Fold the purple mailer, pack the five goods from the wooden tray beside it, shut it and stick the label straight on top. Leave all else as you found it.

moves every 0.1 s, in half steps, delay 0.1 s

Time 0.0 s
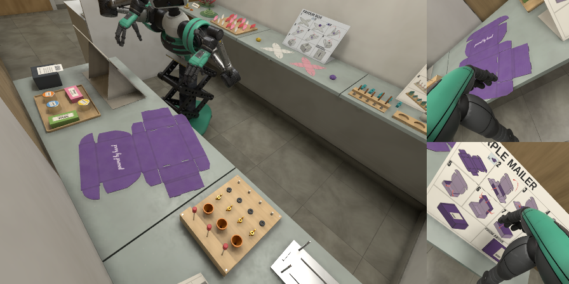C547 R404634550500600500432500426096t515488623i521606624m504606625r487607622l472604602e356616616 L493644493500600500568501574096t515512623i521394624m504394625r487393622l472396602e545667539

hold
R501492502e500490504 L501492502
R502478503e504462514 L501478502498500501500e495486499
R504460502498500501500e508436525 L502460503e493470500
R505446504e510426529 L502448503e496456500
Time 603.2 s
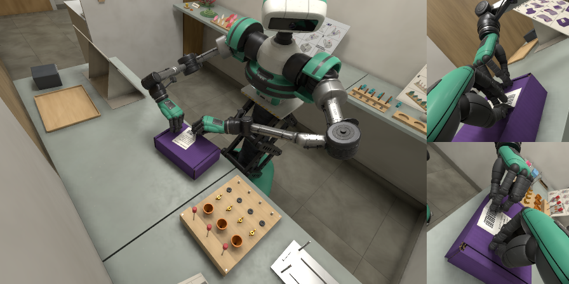C547 R481669425511599491578486439000t511548620i520546624m502550624r488551622l472553609e485641516 L502666418441581508580559489003t515463625i524447626m506444626r490460566l479461560e616613367

Lt501489496i498506497m500507496r500500499l500500499
Rt507525486i499486493m501491496 Lt502478491i497511495m499513493r500500497l500500497
Rt505518491i500490496m501493498 Lt504468483i495516492m498520489l501500497
Rt503510495i500495498m501496499 Lr500500497
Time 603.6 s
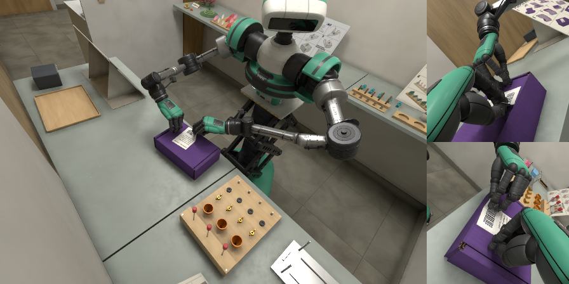C547 R481669425511599491578486439000t512549621i521546624m502551624r488551622l472553609e485641516 L503667418441581508580559489000t515460624i523451625m507445626r490460565l478461558e616613367

Rt501500500i499501501m502499501 Li495514493r500500497l501499498
Rt499492503i498505502m501501502 Ll501499498
Rt499493502 Lr500500497l500500498
Rt499493502i501502501 Lr500500497l500500498
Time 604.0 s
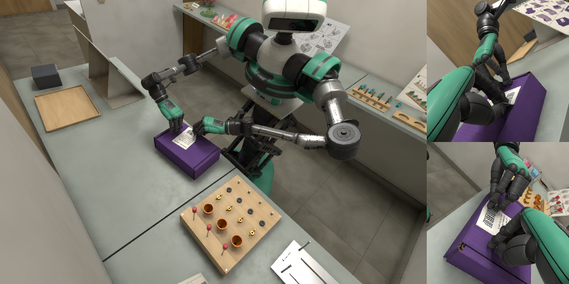C547 R481669425511599491578486440000t514551620i523548625m503549624r488551622l472553609e485641516 L502667418441581508580559489000t514458624i524452625m507446626r490460561l479460555e616614367

Rt498493502i501502501
Rt498493502i501503501m500501502 Lt506470484r500499497l500499498
Rt497493501i501503501 L499498498502500499500
R499514503i502503501m499502502 L498496497507500500500
R499516503t497493501i502504501 L497492495511502503500r499499499l500499499
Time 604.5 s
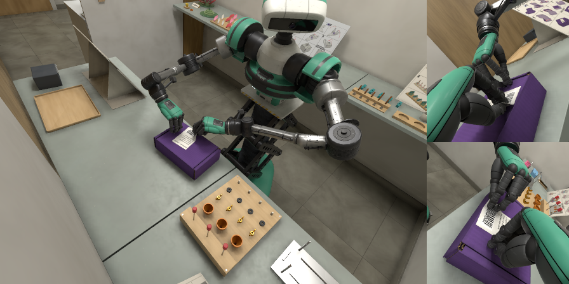C547 R481669425511599491578486440000t514550619i523547625m503549624r488551622l472553609e485641516 L502667418441581509580559489000t515458624i524452625m508446626r490459557l479459552e616613367

R499518503t496493501 L499490494512502505500
Rt496493501 L499490494512502505500
R498518504i502506502 L499488494510500506500m497518489r500498499
R498518504i503506502 L499486494510500506500
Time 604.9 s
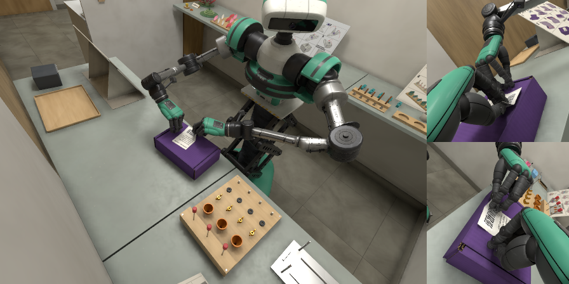C547 R481669425511599491579486440000t513548618i523546624m503548624r488551622l472553609e485641516 L502666417440578516578562493000t515459624i524452625m507446626r490458556l478458551e619616367

Rt496493502 L499484494513500506500
Ri503506502 L498484492513500506500
L498484489513500506500
L498482489515500505500
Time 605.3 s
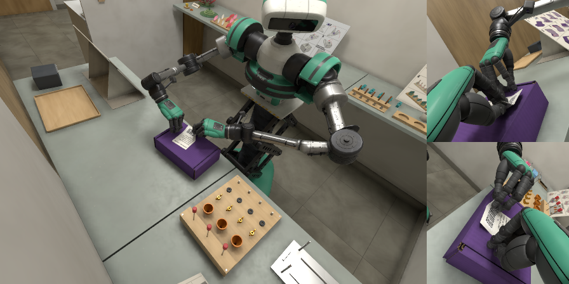C547 R481669425511599491578485440000t514548618i524546624m503548624r488551622l472553609e485641516 L502665416437574523576565499000t514459624i524452625m507447625r490457556l478458551e622621368

L497482488516500504500
L497482488517498506500
L499480487517498506500
L499480487515498505500t507468483m498515490
